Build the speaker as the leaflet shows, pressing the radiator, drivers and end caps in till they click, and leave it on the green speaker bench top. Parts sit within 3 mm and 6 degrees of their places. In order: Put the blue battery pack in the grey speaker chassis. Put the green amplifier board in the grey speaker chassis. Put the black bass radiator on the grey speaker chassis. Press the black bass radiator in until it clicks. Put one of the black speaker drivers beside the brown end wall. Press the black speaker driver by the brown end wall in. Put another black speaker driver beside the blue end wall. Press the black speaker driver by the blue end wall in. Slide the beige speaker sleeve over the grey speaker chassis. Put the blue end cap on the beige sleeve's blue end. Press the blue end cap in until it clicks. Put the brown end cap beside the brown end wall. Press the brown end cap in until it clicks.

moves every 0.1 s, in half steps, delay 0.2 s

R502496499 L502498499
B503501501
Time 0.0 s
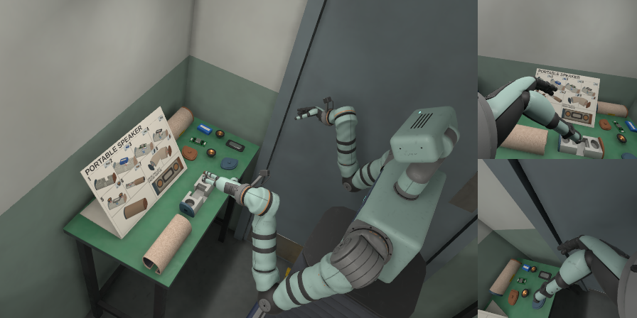C546 R603732545412547513531534589081t513490603i518589604m503590605e666768500 L530732454491558581599512503081t513510603i518411604m503411605e575766373

B512503504
B525507507
B536510510
B545513514
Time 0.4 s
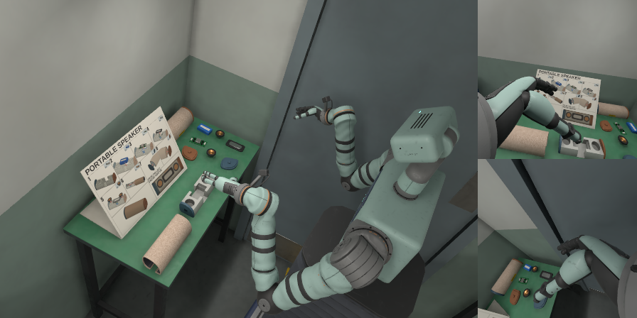C546 R601731545412546512530534589081t513490603i518589604m503590605e663768501 L528731454489557581599512504081t513510603i518411604m503411605e573766374

R486502501 B553515516
B558517517
B560517518
B560517518
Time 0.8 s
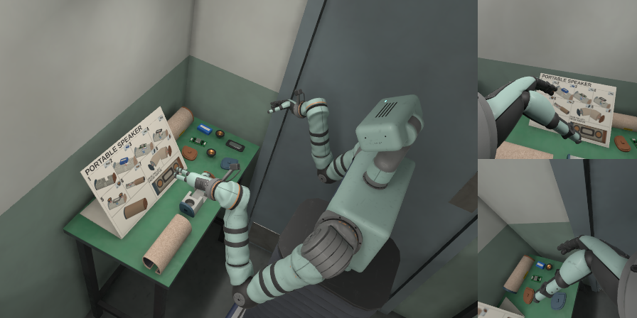C546 R572732550412547508526534590081t513490603i518589604m503590605e641768508 L504732456486558581599512509081t513510603i518411604m503411605e556766377

L505494497 B556516517
B550515515
B544513513
B534509510
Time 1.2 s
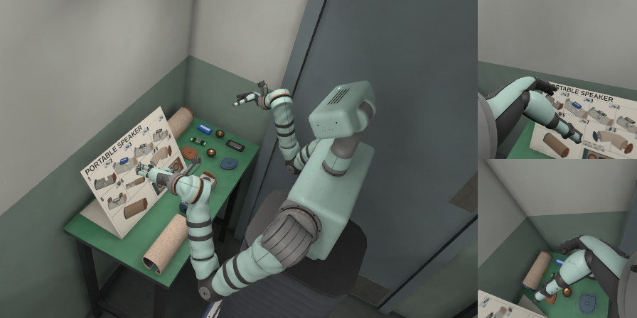C546 R539732554412547504522534592081t513490603i518589604m503590605e610768515 L476732456482558580598511514081t513510603i518411604m503411605e532766380

B522506507
B510503503
hold
hold
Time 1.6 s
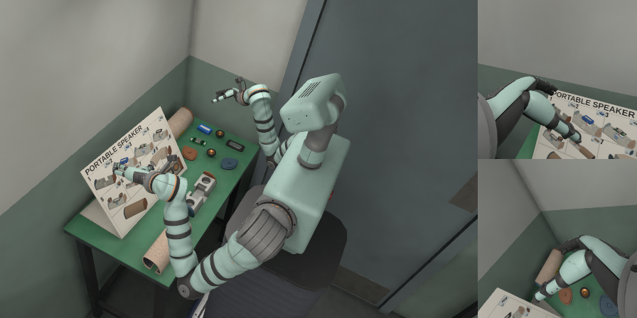C546 R522732554412547501519534592081t513490603i518589604m503590605e592769518 L461733455480558579598511516081t513510603i518411604m503411605e518766381

hold
hold
L491502501
hold
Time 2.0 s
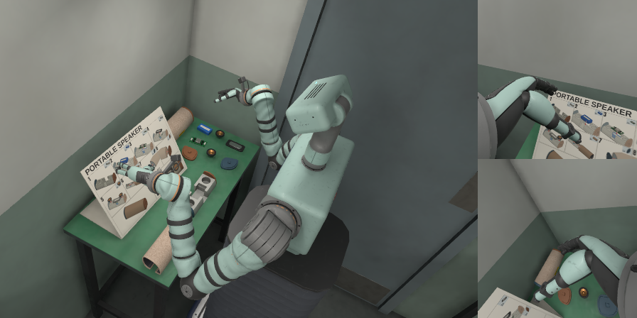C546 R524731554411546501519534592081t513490603i518589604m503590605e591769518 L463731454480557579598512516081t513510603i518411604m503411605e518766381

hold
hold
hold
hold
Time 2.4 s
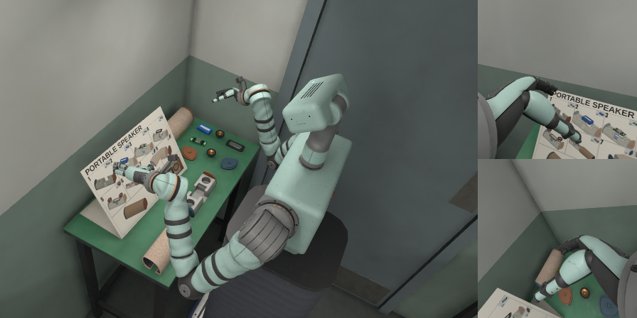C546 R523732554412547501519534592081t513490603i518589604m503590605e591768518 L462732455480558579598511516081t513510603i518411604m503411605e518766381

E493512
E480533
E470549
E471547
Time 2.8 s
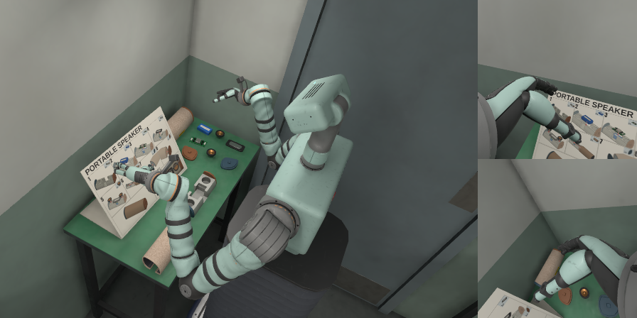C546 R523732554412547501519534592081t513490603i518589604m503590605e591768518 L462732455480558579598511516081t513510603i518411604m503411605e518766381

hold
hold
hold
hold
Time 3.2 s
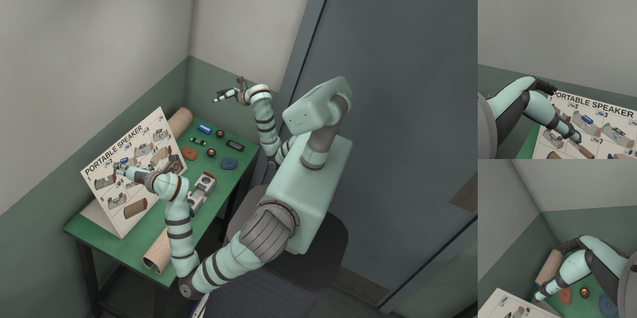C546 R523732554412547501519534592081t513490603i518589604m503590605e591768518 L462732455480558579598511516081t513510603i518411604m503411605e518766381

hold
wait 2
R502490499 L499514483490504513500
R502486499 L498534466479508525500
L496552451468512534500
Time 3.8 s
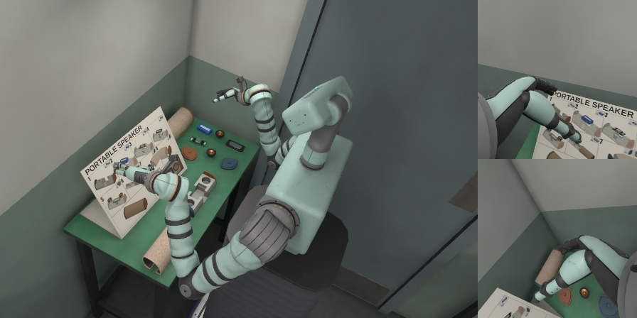C546 R523732554412547501519534592081t513490603i518589604m503590605e591768518 L462732455480558579598511516081t513510603i518411604m503411605e518766381

R502494496 L493564444462516542500
L493568441459520542500
L494568443458520540500e519456388
L494570443455520540500
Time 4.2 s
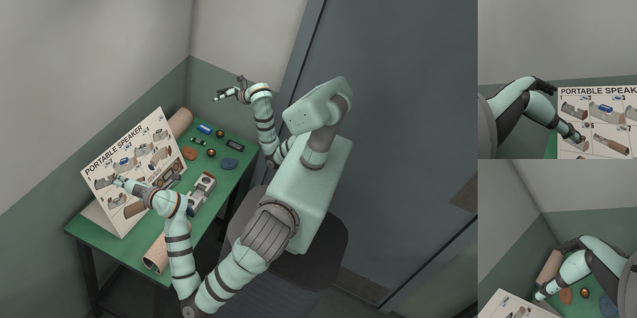C546 R523730554412547501519534592081t513490603i518589604m503590605e589768518 L460744445470568567592538502081t513510603i518411604m503411605e522764360

L494570443454522535500
L493570444453524534500
L493568444451524532500
L495568444452522529500
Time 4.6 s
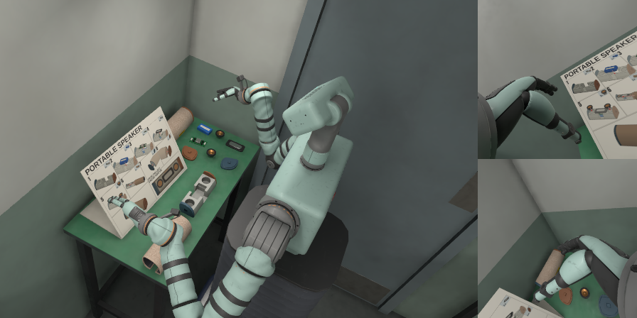C546 R523730554412547501519534592081t513490603i518589604m503590605e589768518 L458760431457577547575559471081t513510603i518411604m503411605e526754338

L495564447455520527500
L496550457463516521500
L499536470472512513500
L500518484484506506500e488482492
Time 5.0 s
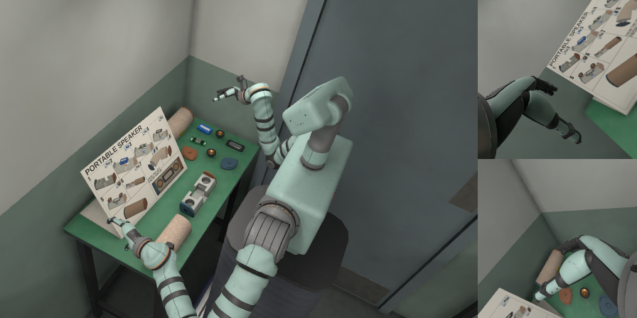C546 R523730554412547501519534592081t513490603i518589604m503590605e589768518 L456776418445579527553558438081t513510603i518411604m503411605e527745328

hold
L500496500
L501496502500500500500
hold
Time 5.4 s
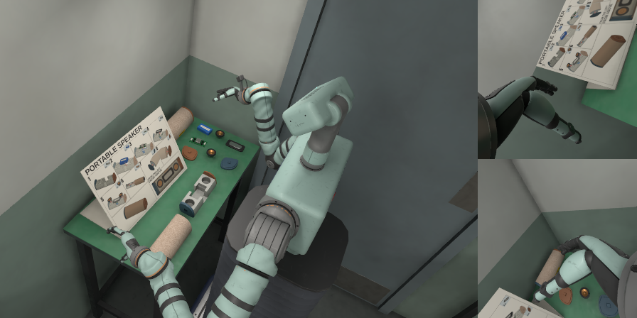C546 R523730554412547501519534592081t513490603i518589604m503590605e589768518 L455781414441579519546552428081t513510603i518411604m503411605e526742326

hold
R504496499 L503494500
R506494501 L504492502
hold
hold
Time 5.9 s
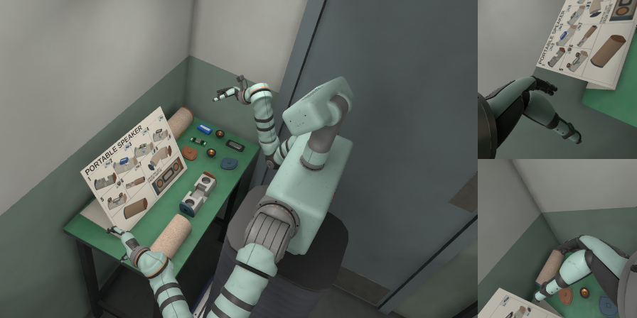C546 R523730554412547501519534592081t513490603i518589604m503590605e589768518 L455781414442579519546551427081t513510603i518411604m503411605e526742326

hold
R502498499
R499504496506494495500
R492514491517484489500e528502508
R486528486527474483500e543504508
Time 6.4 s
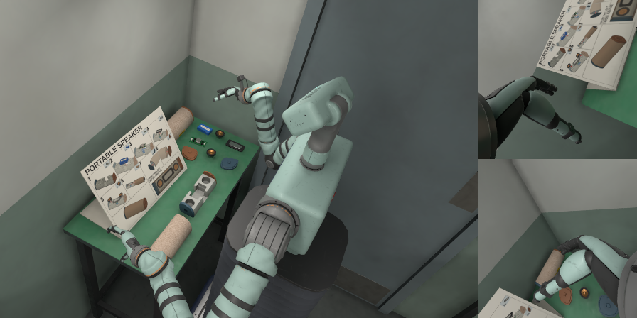C546 R523730554412547501519533593081t513490603i518589604m503590605e589768518 L455781414442579519546551428081t513510603i518411604m503411605e526741326

R482542478538462474500e560504513
R481558471549452468500e575502516
R486574465560442463500e588498516
R493588457566436461500e598494515
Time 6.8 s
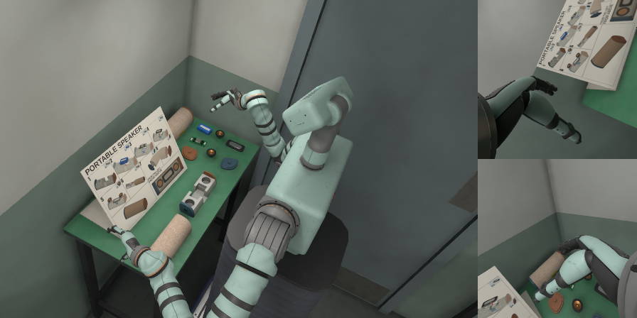C546 R519739550422562495499507600081t513490603i518589604m503590605e598769520 L455781414442579519546551428081t513510603i518411604m503411605e526741326

R502596449569432461500e600486514
R514600445570430463500e597480511
R526600440566430467500e590474509
R533590442557436471500e579472508
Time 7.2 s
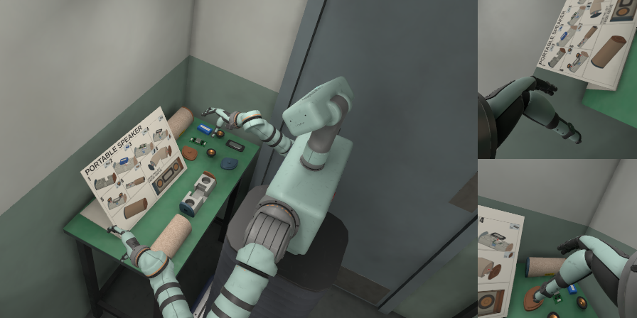C546 R519760540446584501450467580081t513490603i518589604m503590605e617767523 L455781414442579519546551428081t513510603i518411604m503411605e526741326

R533572449547446479500e562474506
R529552460533458486500e545478507
R519530476519474492500e525486505
R508510491
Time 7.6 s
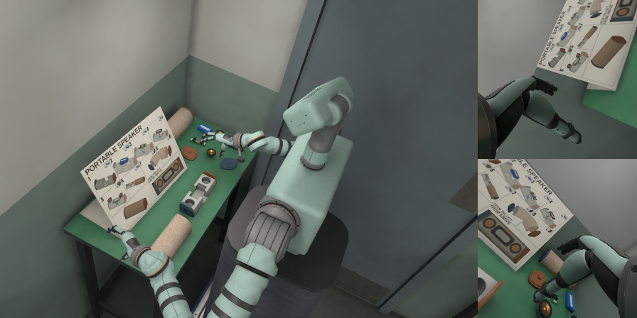C546 R526778529459590517416456533081t513490603i518589604m503590605e634762524 L456781414442579519546552428081t513510603i518411604m503411605e526741326

hold
hold
hold
hold
hold
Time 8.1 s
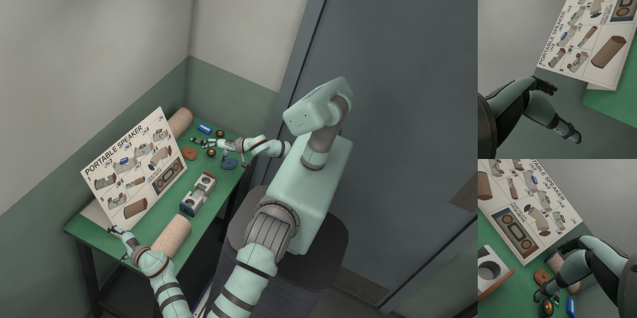C546 R527781527460590518413456524081t513490603i518589604m503590605e638760525 L456781414442579519546552428081t513510603i518411604m503411605e526741326

R500498500
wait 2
R498504525490516498500t500502501i500498501m500498500
R492510553482534497500t500507501i500493501m500492500
R488514570476548496500t500511501i500489501m500488500
R488516583473558496500t500513500i500488500m500488500
R488518585475562495500t500507501i500497500m500499500
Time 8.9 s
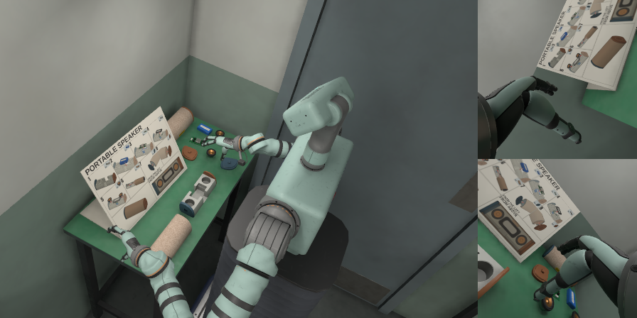C546 R526783532463591517417460538081t513492604i518586605m503587605e635763522 L456781414441579519546552428081t513510603i518411604m503411605e526741326

R488518585476564493500t501526498i500484500m500492499e413532463
R487518588478564492500t500502500i500497500m500496500e402524472
R487518588478564492500t501521497i500486499m500491499e393514477
R488518585480566491500t500490500i500505500m500500501e390502489
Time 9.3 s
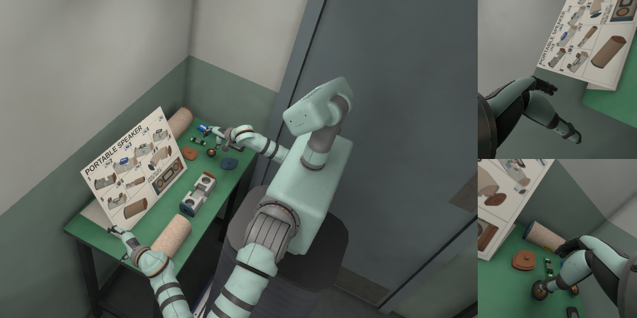C546 R523787550473596512442474577056t513507605i518574606m503578605e619771514 L455781414442579519546551428081t513510603i518411604m503411605e526741326

R488518585483566488500i500505500e395486517
R488518585485566489500e402472539
R489518587488566489500m500501500e400460546
R490516589490566488500e396448544
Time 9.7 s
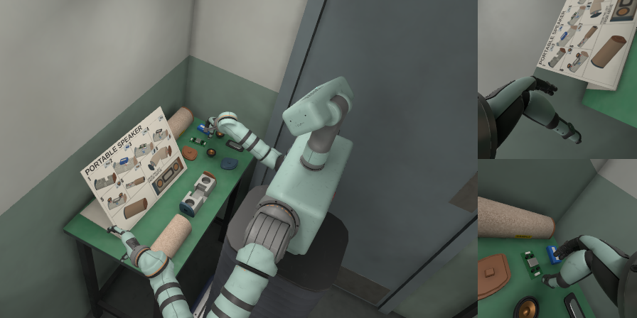C546 R521792569485599506484492598048t513511605i518571606m503573606e596771513 L455781414442579519546551428081t513510603i518411604m503411605e526741326

R489514584491564486500e393434547
R491512567495552488500
R494506549498538491500
R499500527499522496500
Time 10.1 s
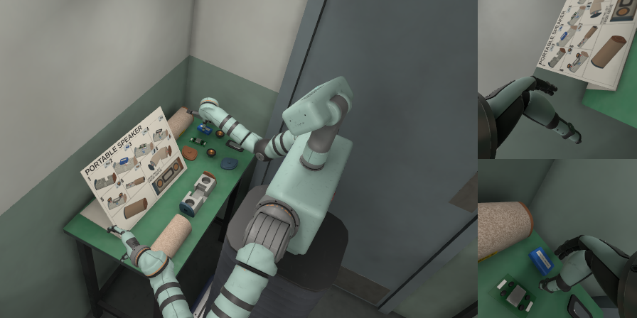C546 R518797588496600501533500594056t513505605i518573606m503574606e574760523 L455781414442579519546551428081t513510603i518411604m503411605e526741326

hold
hold
hold
R504518499
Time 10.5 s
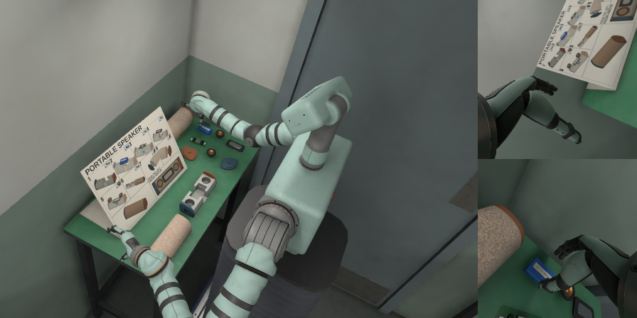C546 R517799595500600500550500587056t513505605i518573606m503574606e565751528 L455781414442579519546551428081t513510603i518411604m503411605e526741325

R507538499501502502500
R504542499
R504538499t500502500i500498500m500497500
R503528500t500508500i500493500m500491500
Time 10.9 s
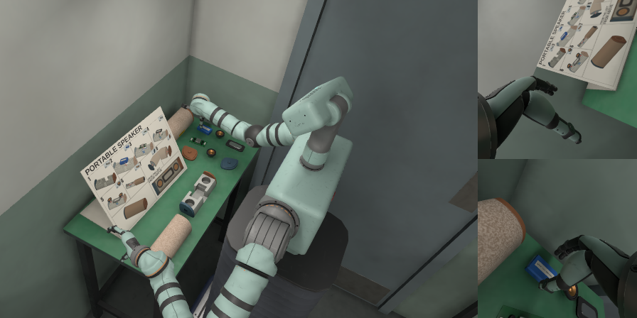C546 R518803594500600500550500587056t513505605i518573606m503574606e566752528 L455781414442579519546551428081t513510603i518411604m503411605e526741326

R503518500t500511500i500489500m500488500
Rt500511500i500489500m500488500
Rt500509500i500495500m500494500
Rt500499500i500495500m500499500
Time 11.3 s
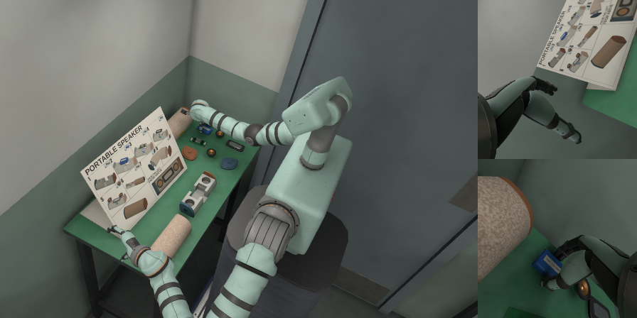C546 R518810594500600500550500586043t513511605i518567606m503566606e565751529 L455781414442579519546551428081t513510603i518411604m503411605e526741326

Rt500505499i500495499m500497499
R502498499t500514497i500490498m500494498
Rt501521495i499488497m500493498
Rm500493498
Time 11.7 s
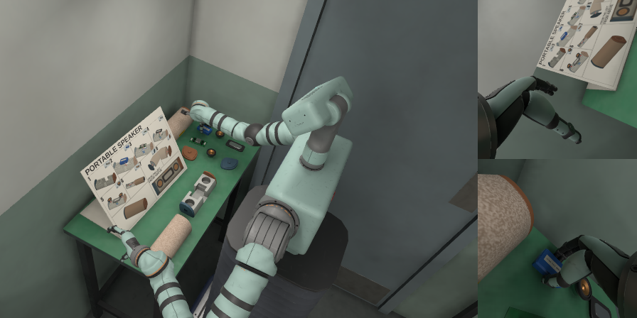C546 R518810594500600500550500586035t513514605i518561606m503562606e565751529 L455781414442579519546551428081t513510603i518411604m503411605e526741326

Rt502522494i499486496m500490497
hold
hold
R499470493499496498500
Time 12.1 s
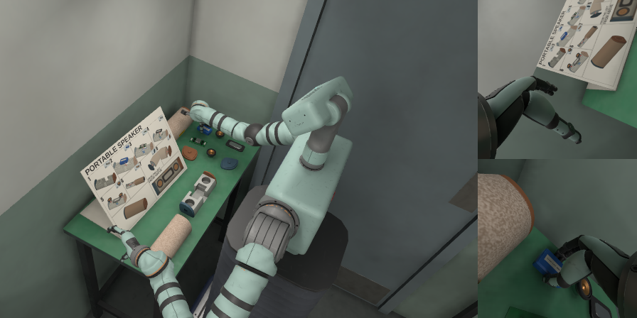C546 R518810594500600500550500586032t513516604i517560605m503561605e565751529 L455781414442579519546551428081t513510603i518411604m503411605e526741326

R498442481499490498500
R500432453500476500500
R502432423500464500500
R503440407500458500500e547552443
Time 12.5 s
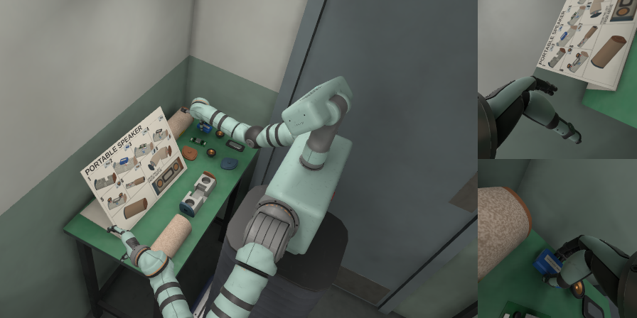C546 R517804593500600500547500588032t513516604i517560605m503560605e566753527 L455781414442579519546551427081t513510603i518411604m503411605e526741326

R502448402500454500500t501521495m501492498e551542458
R500462396499450498500e561534476
R499478392499448498500e566528495
R499490389497446500500e564522499
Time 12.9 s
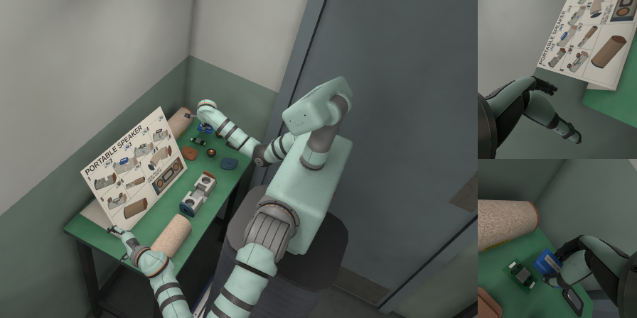C546 R517791574500600501518499598032t513516604i517560605m503560605e577765515 L455781414442579519546552428081t513510603i518411604m503411605e526741326

R501498388497446500500e556518490
R501498388497446500500e548514483
R501498388497446500500e541512484
R500500386497446500500
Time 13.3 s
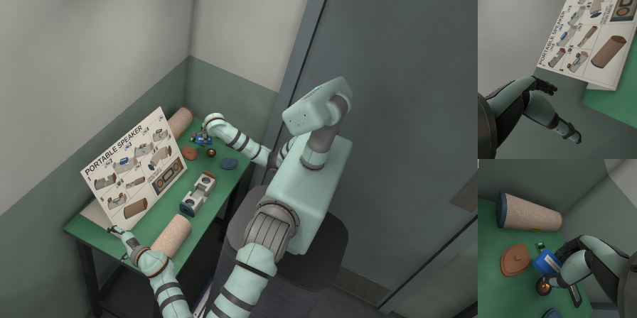C546 R517789550500600501478499598032t513516605i517560605m504560606e591770513 L455781414442579519546551428081t513510603i518411604m503411605e526741326

R500502386497446500500
R499506389497446500500
R501512391497448500500
R500520393497448500500
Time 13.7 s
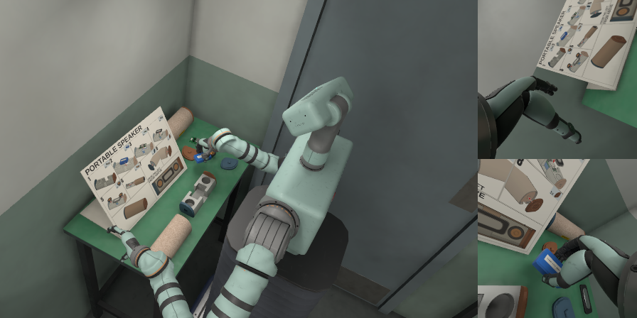C546 R516789525500600501441499581032t513516605i517560605m504560606e600773510 L455781414442579519546551428081t513510603i518411604m503411605e526741326

R500524399497452500500
R500528422497462500500t500522495i500487497e507494518
R502530449497474500500
R502518475
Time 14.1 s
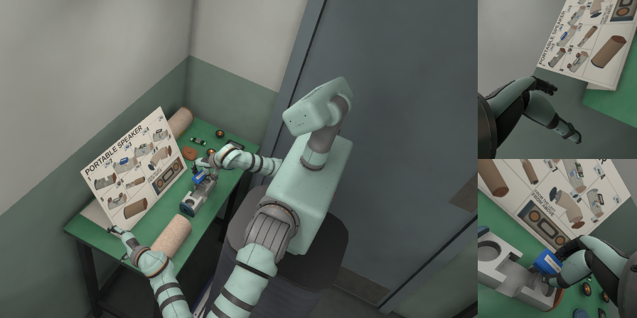C546 R516793502500600500415500553032t513516605i517560605m504560606e604773510 L455781414442579519546551428081t513510603i518411604m503411605e526741326

hold
hold
hold
R501506502504496499500
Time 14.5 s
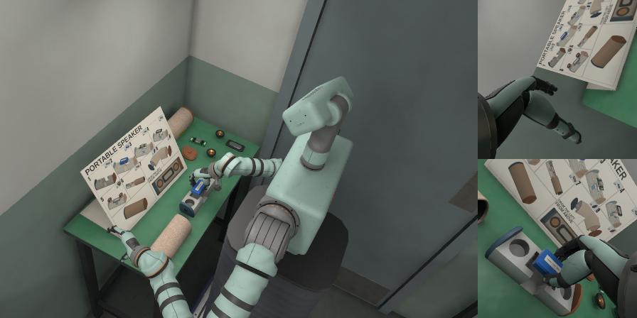C546 R516797495500600500410500543032t512516605i517560605m504560606e604772512 L455781414442579519546551428081t513510603i518411604m503411605e526741326

R498512501510494497500
R500514500512496495500
R500514500509500495500
R502514499
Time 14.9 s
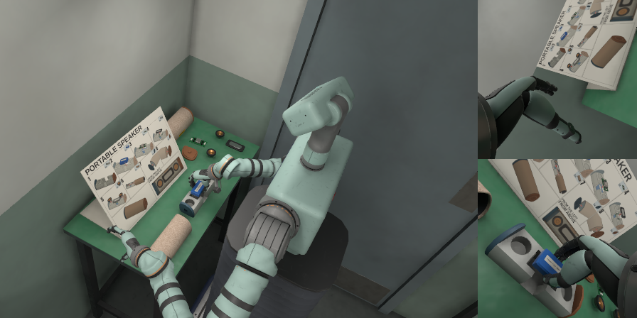C546 R516799495502600504409500541032t512516605i517560605m504560606e603772513 L455781414442579519546551428081t513510603i518411604m503411605e526741326

R502514499502500499500
R503510500
R503506500
R502504499
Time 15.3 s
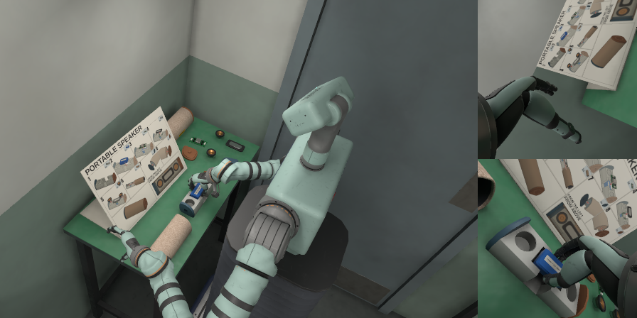C546 R516803495504600508409501541032t512516605i517560605m504560606e603772512 L455781414442579519546551428081t513510603i518411604m503411605e526741326

R500500497
R502500499497500503500
R501504502491500505500
R503510503488500507500
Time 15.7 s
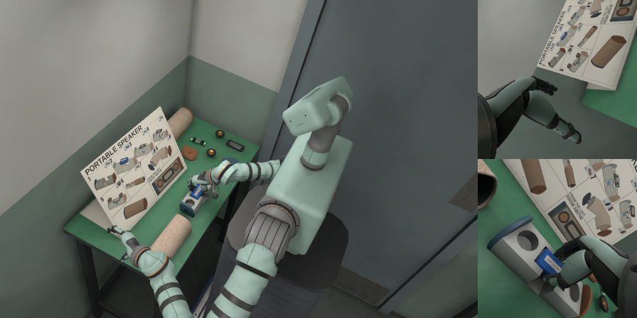C546 R515805494504600507409501541032t512516605i517560605m504560606e603772512 L455781414442579519546551428081t513510603i518411604m503411605e526741326

R505514506488500507500t502522495m500491497e513492525
R504514505491500505500
R503512503
R503508500
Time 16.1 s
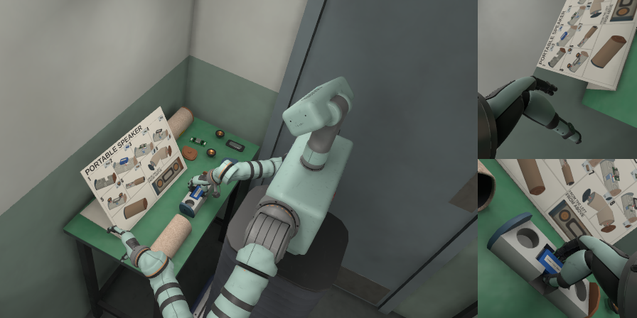C546 R516808495499600499409500541032t512516605i517560605m503560606e605771516 L455781414442579519546551428081t513510603i518411604m503411605e526741326

R503504500t502517496i500490498m500493498
Rt500506499i500497499m500498499
Rt500499500i500501500m500501500
Rt500499500i500501500m500501500
Rt500498500i500502500m500502500
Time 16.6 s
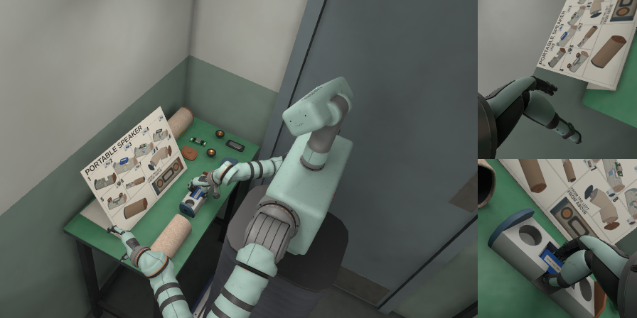C546 R516810495499600498409500541033t513515605i518560605m503561606e606771517 L455781414442579519546552428081t513510603i518411604m503411605e526741326

Rt500498500i500502500m500503500
Rt500495500i500506500m500506500
Rt500494500i500507500m500507500
Rt500497500
hold
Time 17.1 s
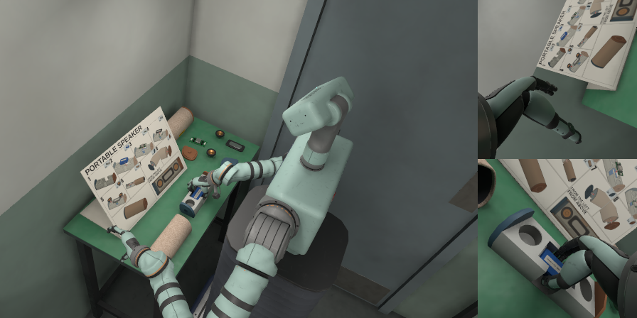C546 R516810495499600498409500541043t513510605i518565605m503566606e606771517 L455781414442579519546551428081t513510603i518411604m503411605e526741326

hold
hold
R500470500
R501442502t500501500
R502432506501504504500
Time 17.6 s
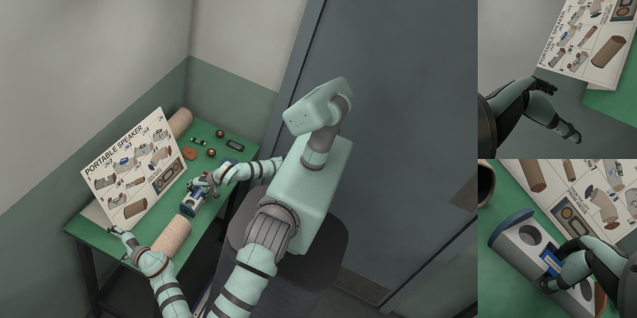C546 R516809495499600498409500541049t513508605i518569605m503570606e606771517 L455781414442579519546551428081t513510603i518411604m503411605e526741326

R503432516503508510500t500501500m500499500e502502496
R503442539505520525500t500506499i500496499m500497499e522498508
R504458561508532538500t500502500i500498500m500498500e544494513
R504468577507542543500t500507500i500495500m500497500e549494509
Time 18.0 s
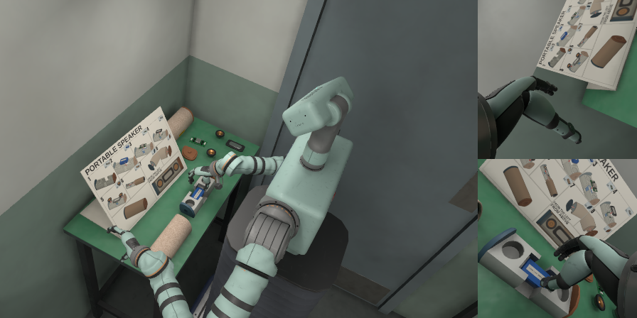C546 R515795498492600500411493545047t513509605i518569605m503569606e606771515 L455781414442579519546552428081t513510603i518411604m503411605e526741326

R503478588503546542500t500499500i500501500m501500500
R501486595499550530500i500501500
R499492602495554519500m500501500
R496496605492554512500e475510476
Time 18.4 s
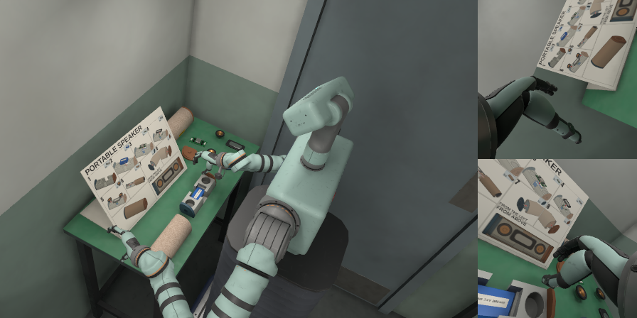C546 R515789515465593510436469570041t513513605i518566605m504567605e615770517 L456781414441579519546552428081t513510603i518411604m503411605e526741326

R494500603489554506500e459510482
R494502606488554502500e444508479
R495506608486554499500e431504482
R496514605481554492500e418494501
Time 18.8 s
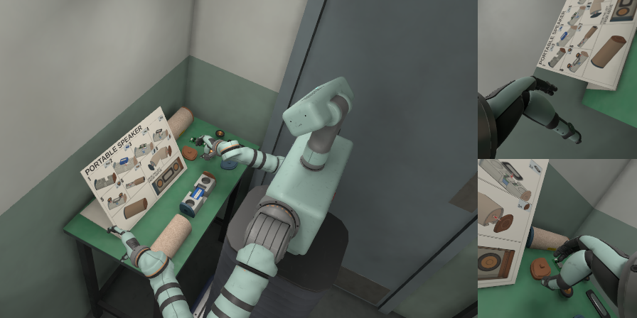C546 R513788539464592517471471591044t513511604i518567605m503568605e611772512 L455781414442579519546552428081t513510603i518411604m503411605e526741326

R493522602476552483500e406482521
R491528596474548475500e398466537
R493532586473544470500e394456538
R495528566477536472500e408454529
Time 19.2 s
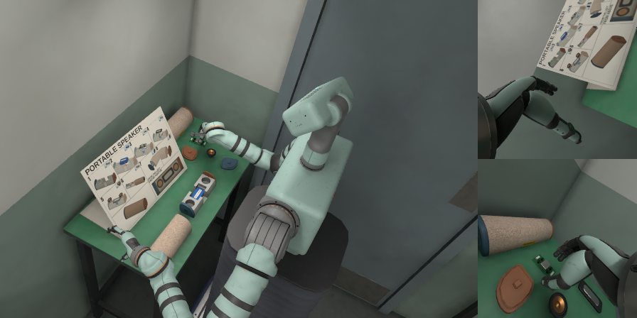C546 R512793561479597514508488599044t513511604i518567605m503568605e593771512 L455781414442579519546552428081t513510603i518411604m503411605e526741326

R497520544481524477500
R501508523490512488500
R502500506497504497500
hold
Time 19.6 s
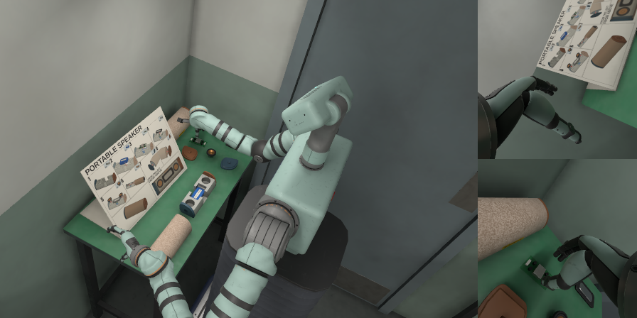C546 R511799574500600500529500596044t513511604i518567605m503568605e574762519 L455781414442579519546551428081t513510603i518411604m503411605e526741326

hold
R503518500
R503540500
R503544500
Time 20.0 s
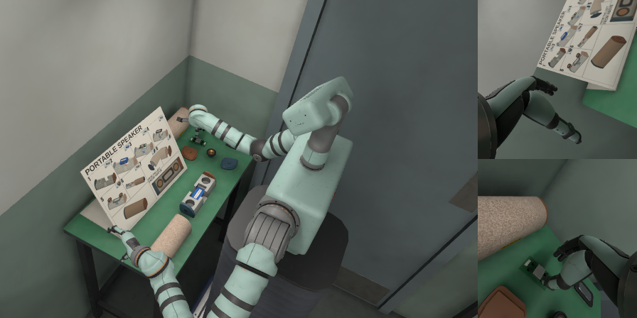C546 R512799574500600500530500595044t513511604i518567605m503568605e573761520 L455781414442579519546552428081t513510603i518411604m503411605e526741326

R503538500t500503500i500497500m500497500
R502528499t500509500i500492500m500491500
R502518499t500512500i500488500m500488500
R503508500t500511500i500488500m500488500
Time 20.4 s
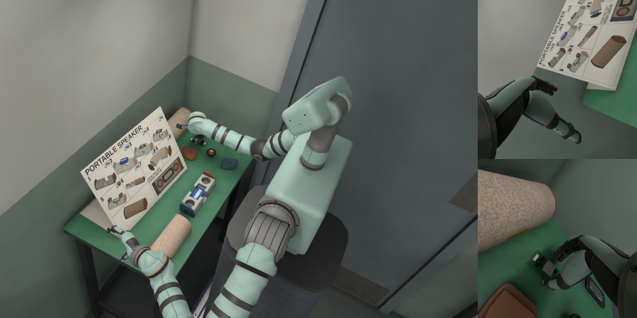C546 R512809574501600500530500595041t513512604i518566605m503566605e573761520 L455781414442579519546551428081t513510603i518411604m503411605e526741326

Rt500501500i500499500m500499500
Rt500506499i500497499m500498499
Rt501512497i500494498m500497498
Rt501515496i500490497m500495498
Rm500495498
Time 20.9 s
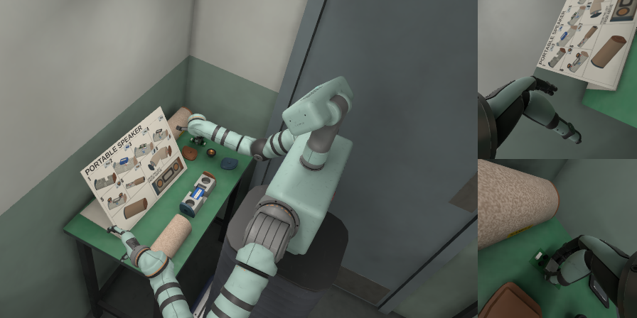C546 R512811574500600500530500595024t513521605i518557605m503557606e573761520 L455781414442579519546551428081t513510603i518411604m503411605e526741326

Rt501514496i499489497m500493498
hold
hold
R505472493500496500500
